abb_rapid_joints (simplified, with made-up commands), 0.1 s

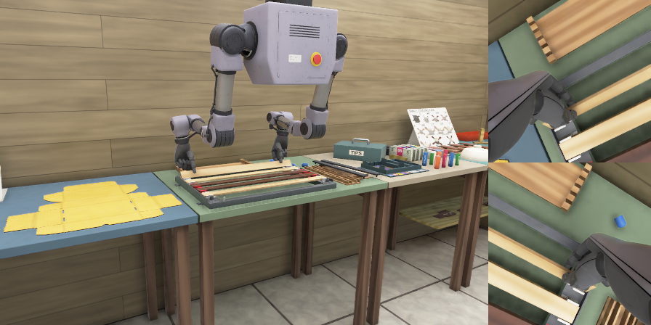R joints 9 0 89 8 -101 8, 397 -234 55, -63 18 -76, 77 -1 -64, 0, tips 15 38 124, 21 55 125, 5 45 63, -12 42 56, -28 40 51. L joints 10 -1 89 6 -101 8, 398 228 55, -63 -17 -76, -77 -1 64, 0, tips 15 -39 124, 21 -56 125, 5 -45 63, -12 -43 56, -28 -40 51. Torso joints 731. Base. Camera -1124 770 462, 86 -45 -22, -46 -89 0
T_ROB_R: MoveAbsJ [9.5,-0.4,89.2,7.6,-100.9,8.0], v10, fine, tool0;
T_ROB_R: g_MoveTo 0.0;
T_ROB_R: Set_thumb [14.5,38.2,124.4];
T_ROB_R: Set_index [21.1,55.1,125.4];
T_ROB_R: Set_middle [5.0,45.0,63.1];
T_ROB_R: Set_ring [-11.7,42.5,55.8];
T_ROB_R: Set_little [-27.6,39.6,51.4];
T_ROB_L: MoveAbsJ [9.7,-1.4,89.1,6.5,-100.9,7.8], v10, fine, tool0;
T_ROB_L: g_MoveTo 0.0;
T_ROB_L: Set_thumb [14.5,-39.2,123.9];
T_ROB_L: Set_index [21.2,-56.1,125.0];
T_ROB_L: Set_middle [5.0,-44.8,63.0];
T_ROB_L: Set_ring [-11.8,-42.8,56.0];
T_ROB_L: Set_little [-27.7,-40.0,51.2];
Set_torso [731.3];
Set_base [0.0,0.0,0.0];

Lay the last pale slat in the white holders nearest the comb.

T_ROB_R: MoveAbsJ [9.7,-0.4,88.5,7.7,-100.5,7.8], v30, fine, tool0;
T_ROB_R: Set_thumb [14.6,37.8,123.9];
T_ROB_R: Set_index [21.1,56.0,125.3];
T_ROB_R: Set_ring [-11.6,42.5,55.8];
T_ROB_R: Set_little [-27.4,39.7,51.3];
T_ROB_L: MoveAbsJ [10.1,-1.4,88.1,6.4,-100.5,7.2], v40, fine, tool0;
T_ROB_L: Set_thumb [14.4,-38.5,123.8];
T_ROB_L: Set_index [21.2,-56.7,124.9];
T_ROB_L: Set_middle [5.0,-43.2,63.1];
T_ROB_L: Set_ring [-11.7,-41.3,56.0];
T_ROB_L: Set_little [-27.6,-38.5,51.2];
Set_base [-0.1,0.1,0.0];
